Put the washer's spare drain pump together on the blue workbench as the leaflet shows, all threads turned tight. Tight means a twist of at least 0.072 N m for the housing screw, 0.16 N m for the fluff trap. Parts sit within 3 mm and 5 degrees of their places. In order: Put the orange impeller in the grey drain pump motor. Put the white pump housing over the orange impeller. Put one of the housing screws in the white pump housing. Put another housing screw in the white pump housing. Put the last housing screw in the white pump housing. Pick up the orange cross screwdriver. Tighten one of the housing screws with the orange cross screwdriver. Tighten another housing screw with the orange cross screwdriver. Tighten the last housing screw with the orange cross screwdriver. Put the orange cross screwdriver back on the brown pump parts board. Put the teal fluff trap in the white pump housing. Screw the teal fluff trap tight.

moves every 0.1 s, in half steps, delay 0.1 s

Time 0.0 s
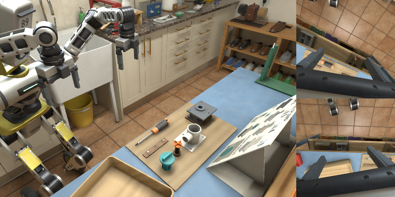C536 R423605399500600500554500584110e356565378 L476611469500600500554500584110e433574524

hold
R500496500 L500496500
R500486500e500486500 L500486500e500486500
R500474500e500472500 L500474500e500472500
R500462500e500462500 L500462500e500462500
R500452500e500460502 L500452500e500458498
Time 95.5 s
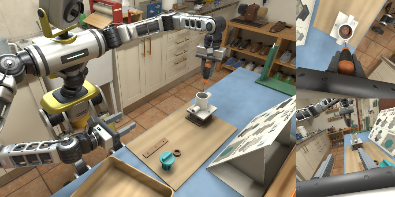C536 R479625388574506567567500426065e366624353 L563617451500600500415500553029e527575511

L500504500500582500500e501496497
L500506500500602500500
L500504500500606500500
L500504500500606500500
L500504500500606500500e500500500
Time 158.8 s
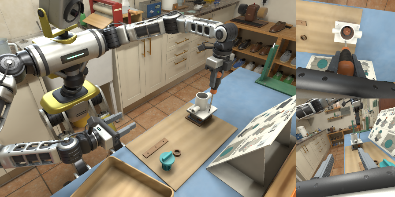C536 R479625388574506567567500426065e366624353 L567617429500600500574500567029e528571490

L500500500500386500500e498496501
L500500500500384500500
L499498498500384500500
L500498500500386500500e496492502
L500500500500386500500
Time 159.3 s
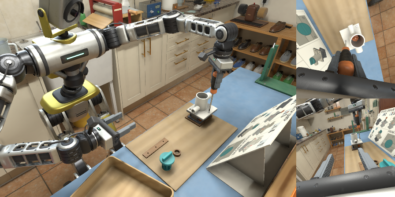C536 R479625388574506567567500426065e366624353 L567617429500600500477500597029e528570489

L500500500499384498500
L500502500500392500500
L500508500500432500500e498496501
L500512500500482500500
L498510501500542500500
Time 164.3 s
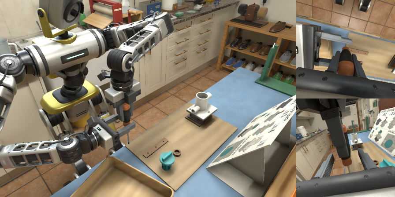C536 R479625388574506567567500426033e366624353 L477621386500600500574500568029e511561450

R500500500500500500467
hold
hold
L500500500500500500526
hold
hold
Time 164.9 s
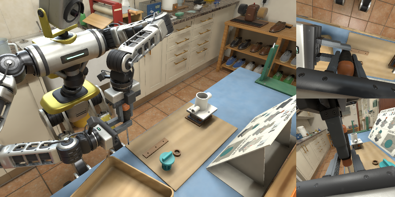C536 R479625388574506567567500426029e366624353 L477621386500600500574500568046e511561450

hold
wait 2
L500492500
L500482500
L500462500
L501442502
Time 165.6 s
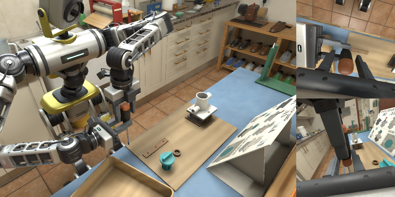C536 R479625388574506567567500426029e366624353 L477617386500600500574500568055e510560450

L504428498500494500500
L513432494500484500485
L530460484500462500500e488478503
L549494476500440500500
L567528468500420500500
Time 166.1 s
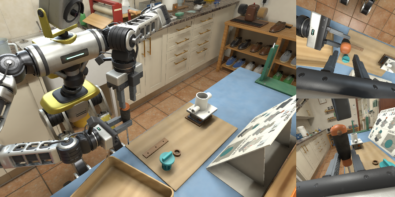C536 R479625388574506567567499426029e366624353 L482604384500600500558500581040e508554451

L578554463500406500500
L582564463500400500500e503530481
L582564463499400498500e497528477
L578566463499404498500e494536472
L572572466499410498500e492546468
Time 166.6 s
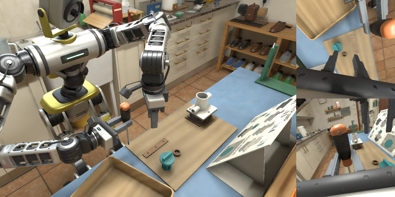C536 R479625388574506567567499426029e366624353 L502619375500600501474499597040e508561447

L558580472499430498500e494552472
L539586480497452499500e499552478
L519586489497474499500e503546488
L507580497e504538494
L500556500500500500500
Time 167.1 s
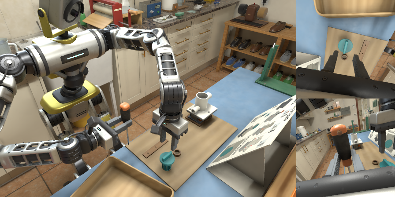C536 R479625388574506567567500426029e366624353 L514640369500600500432500573040e507574440

L500532500
L500514500
hold
hold
hold
L499506498
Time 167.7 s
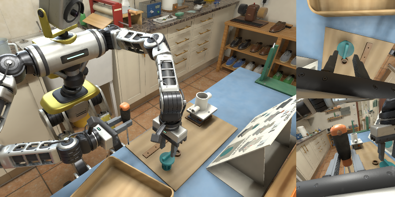C536 R479625388574506567567500426029e366624353 L514647369500600500433500574040e507578440

L499514498500502500500
L500526500
L500534500500502500500
L500532500
L500524500
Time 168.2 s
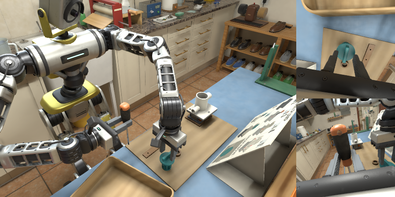C536 R479625388574506567567500426029e366624353 L514654369500600501434499575040e507582439

hold
hold
hold
L500500500500500500460
hold
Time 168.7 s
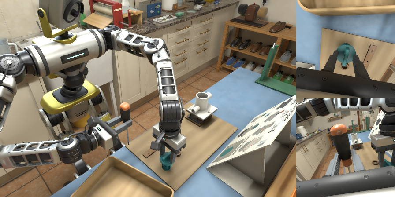C536 R479625388574506567567500426029e366624353 L514655369500600500434500575019e507583439

hold
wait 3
L502494504
L508484512
L520470530
R501500502 L533460549e538458551
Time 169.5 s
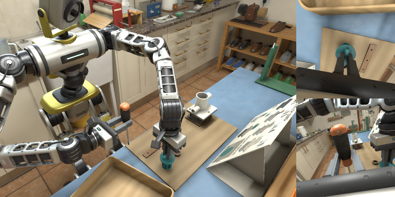C536 R479625388574506567567500426029e366624353 L514654370500600500434500575009e508582440

R508502508495500504500 L543452568e546452569
R516504517488500512500 L552448582e547454582
R529510531479500522500 L557448589e543460588
R540518541471500533500 L557448589e536468587
R548526549465500540500 L559450588e529474585
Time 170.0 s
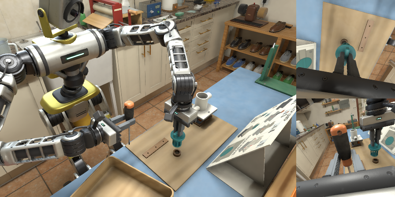C536 R482626392573518566567499426029e370619350 L526641388500600500434500575009e520570459

R551534552460500544500 L559450588500498500500e523476586
R551542550459502545500 L557448589e517478587
R548548544457502545500 L557448589e512484580
R544556540457502545500 L557448589e507488576
R541560539459502545500 L557450589e503490571
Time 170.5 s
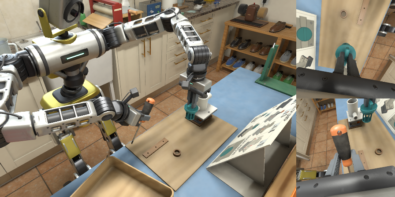C536 R496636405555566551568500427029e400591348 L542627412500600499433501574009e526564482

R536564537459502545500 L556452587
R530568533459502545500 L553456584502498499500
R524572529459500545500 L544474570
R519572522461500541500 L534492551
R512564517469500534500 L519506529
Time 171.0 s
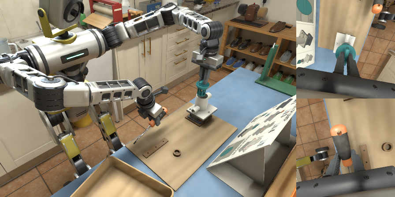C536 R505656414516598515567500426029e436584378 L557616436500600500432500574009e526564501

R508552512477500523500 L508512512
R503540507486500513500 L501510502
R499528503494500505500
R500516500
R500510500
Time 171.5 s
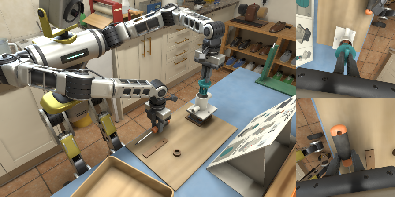C536 R507668416500600499567499426029e443591391 L559617438501600500432500574009e526565502

hold
hold
R500502500501500502531 L500506500
L500514500
L500528500
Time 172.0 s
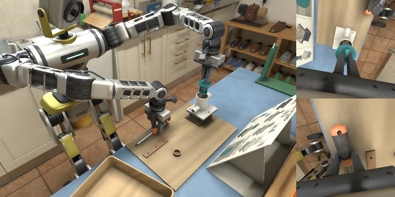C536 R507668416500600499567499426031e443591391 L559618438501600500432500574009e526565502

L500538500
L500542500e503510501
L500540500e502506499
L499532498
L500524500
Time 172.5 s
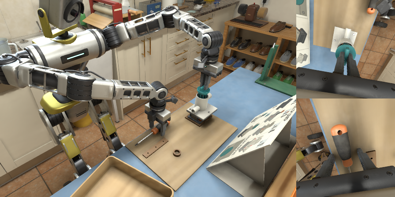C536 R507669416500600500567500426060e443591391 L559628438500600500432500574009e527568503

L500516500
L500510500
hold
hold
hold
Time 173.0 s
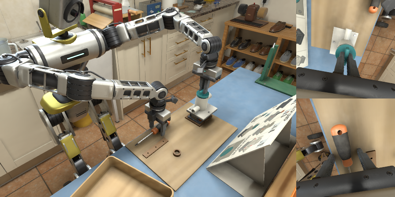C536 R507669416500600500567500426060e443591391 L559632438500600500432500574009e527569503

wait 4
R500492500 L501498497500546500500
R497484499 L499498498500592500500
R487470495 L499498498500610500500e501504502
R475458489 L500498500500612500500
R461446480 L500498500500612500500
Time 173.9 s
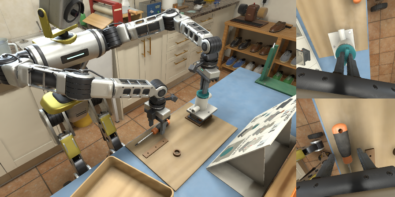C536 R505664416500600499567500426060e441586387 L559632438500600500490500599009e528571503

R445438474 L500498500500612500500e502504499
R434432470 L500498500500612500500
R429432468 L500498500500612500500
R433438468 L500498500500612500500e500502500
R442446473e449452459 L500498500500612500500
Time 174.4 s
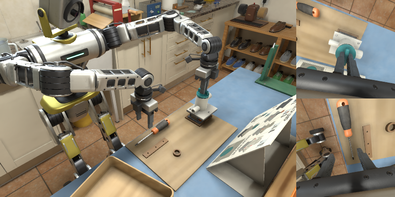C536 R491649409500600499567499426060e431574374 L559632438500600500574500567009e528573503

R457462482 L500498500500612500500
R473476488 L500498500500610500500
R487488495 L500498500500610500500e500500500
L500498500500612500500
L500498500500612500500
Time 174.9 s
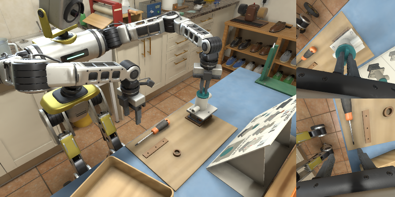C536 R481639405500600500567500426060e423566367 L559632438500600500596500471009e528573503

L500498500500604500500
L500498500499566498500
L500498500499524498500
hold
hold
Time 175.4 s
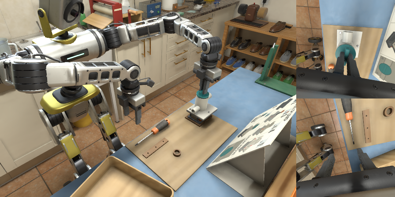C536 R481639405500600500567500426060e423566367 L559632438500600500554500416009e528575504

L502498499500500500540
L502498499500500500540
L500500500500500500538
hold
hold
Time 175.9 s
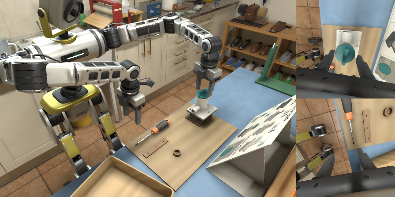C536 R481639405500600500567500426060e423566367 L559632438500600499554500416058e528575503

hold
L498500501500478500500e498492501
L498500501500436500500
L500498500500406500500
L500500500502396499500
L500502500502394499500e499494498
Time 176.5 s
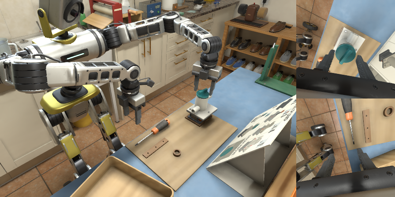C536 R481639405500600500567500426060e423566367 L559632438500600500592500461058e528574503

L500500500500394500500
L500498500500394500500e497490499
L500500500500394500500
L501500497500394500500
L500500500500394500500e499494498
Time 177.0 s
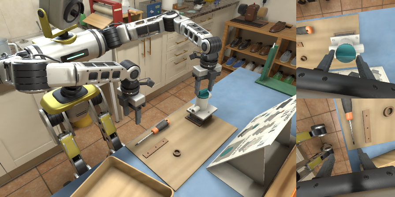C536 R481639405500600500567500426060e423566367 L559632438500600500588500547058e528573503

L500500500500394500500
L500500500500394500500
L500500500500394500500e498494501
L500500500500396500500
L500500500500396500500
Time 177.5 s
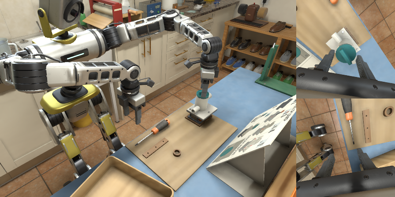C536 R481639405500600500567500426060e423566367 L559632438500600500510500599058e528571503

L500500500500394500500e497492499
L500500500500418500460
L500498500500460500460
L500500500500490500460
L500500500500500500471
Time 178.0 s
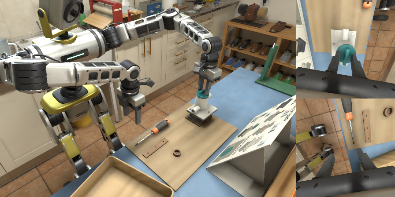C536 R481639405500600500567500426060e423566367 L559632438500600500446500584018e527570502

hold
hold
L500502500500524500500
L500502500500564500500
L500502500500594500500e501502502
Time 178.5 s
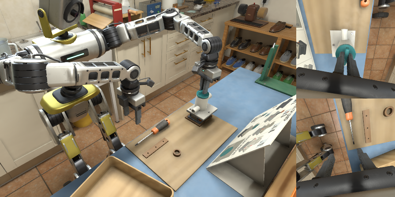C536 R481639405500600500567500426060e423566367 L559632438500600500458500591009e527570503

L500502500500604500500
L500502500500606500500
L502502499500606500500
L502502499500606500500e501502497
L500502500500606500500
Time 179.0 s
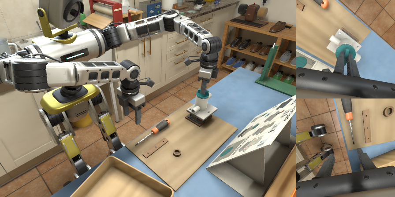C536 R481639405500600500567500426060e423566367 L559632438500600500550500586009e528572503

L500502500500606500500
L502502499500606500500e500502500
L502500499500606500500
L502500499500606500500
L500502500500606500500
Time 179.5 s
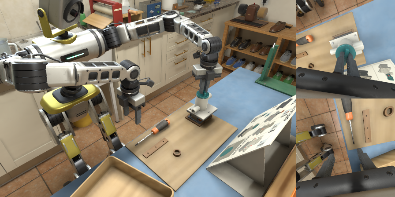C536 R481639405500600500567500426060e423566367 L559632438500600500600500506009e528573503

L500502500500606500500e499500503
L500502500500606500500
L502502499500606500500
L500500500500582500500
L500500500500540500500
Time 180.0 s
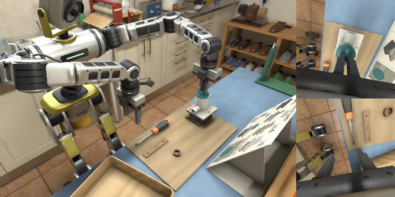C536 R481639405500600500567500426060e423566367 L559632438500600500558500418009e528575503

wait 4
L500502500
hold
hold
L500502500500500500540
L500502500500500500540
L500502500500500500538
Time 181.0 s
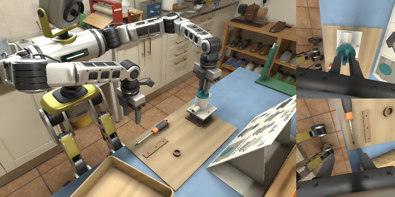C536 R481639405500600500567500426060e423566367 L559632438500600500554500416035e528575504

hold
hold
hold
L500500500500476500500
L500500500500436500500e498492501
L501500502500406500500
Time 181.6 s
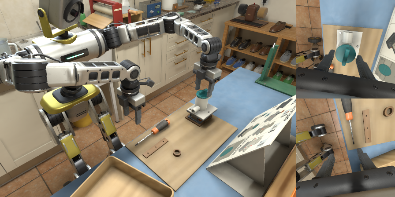C536 R481639405500600500567500426060e423566367 L559632438500600500564500423058e528574504

L500498500500396500500
L500500500500394500500e499494498
L500500500500394500500
R500500500 L499498498500394500500
L500500500500394500500e499494498
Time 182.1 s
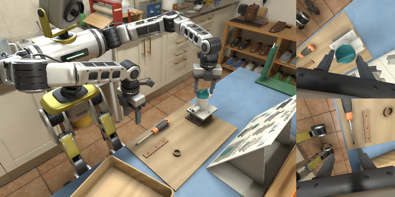C536 R481639405500600500567500426060e423566367 L559632438500600500600500499058e528573504

L500500500500394500500
L500498500500394500500
L500500500500396500500e499494498
L500502500500396500500
L499500498500394500500
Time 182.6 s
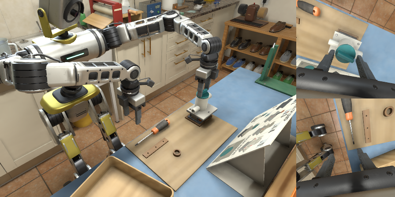C536 R481639405500600500567500426060e423566367 L559632438500600500556500583058e528572503

L500500500500394500500e498492496
L502500499500394500500
L500498500500394500500
L500500500500418500460
L500500500500460500460
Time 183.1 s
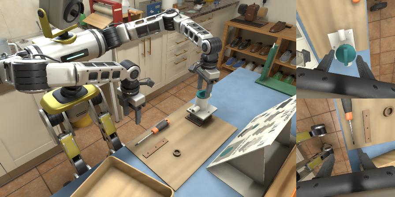C536 R481639405500600500567500426060e423566367 L559632438500600500462500593058e527571503

L500500500500490500460
L500500500500500500482
hold
hold
L500500500500524500500e499494498
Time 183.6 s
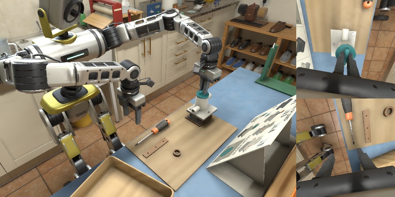C536 R481639405500600500567500426060e423566367 L559632438500600500446500584009e527571503

L500500500500566500500
L500500500500594500500
L500500500500604500500
L500500500500606500500e501504502
L500500500500606500500
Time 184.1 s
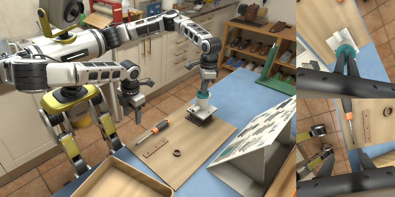C536 R481639405500600500567500426060e423566367 L559632438500600500523500597009e528572503

L500500500500606500500
L500500500500606500500e500500500
L500500500500606500500
L500500500500606500500
L500500500500606500500
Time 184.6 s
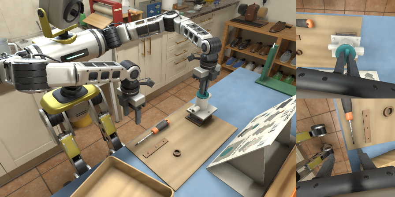C536 R481639405500600500567500426060e423566367 L559633438500600500594500534009e528573503

L500500500500606500500e499500503
L500500500500606500500
L500500500500606500500
L501500502500604500500
L501500502500604500500e502504499
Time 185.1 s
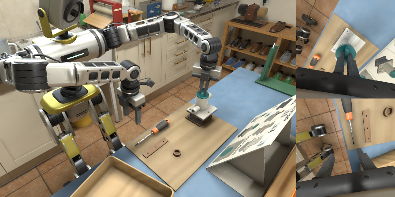C536 R481639405500600500567500426060e423566367 L559633438500600500581500441009e528575504

L500500500500582500500
L500500500500542500500
hold
hold
L500500500500500500540
